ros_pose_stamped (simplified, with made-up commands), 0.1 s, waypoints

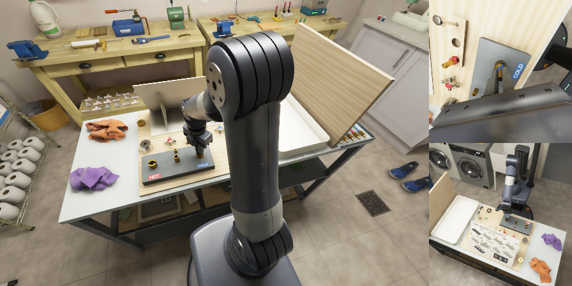R 444 63 91, 0 0 -100, -83 -56 0, 11. Base. Head -17 52. Camera 12 131 683, 59 -18 -78, -30 -96 0
pose: {position: {x: 0.4441, y: 0.0631, z: 0.0906}, orientation: {x: 0.883, y: -0.470, z: -0.002, w: 0.001}}
gripper: {position: 0.0108}
base: {forward: 0.0000, left: 0.0000, turn_left: 0.000}
head: {pan: -0.300, tilt: 0.903}

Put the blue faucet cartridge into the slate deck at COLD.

pose: {position: {x: 0.4447, y: 0.0636, z: 0.0912}, orientation: {x: 0.883, y: -0.470, z: -0.001, w: 0.004}}
gripper: {position: 0.0080}
base: {forward: 0.0007, left: 0.0001, turn_left: 0.000}
head: {pan: -0.296, tilt: 0.901}
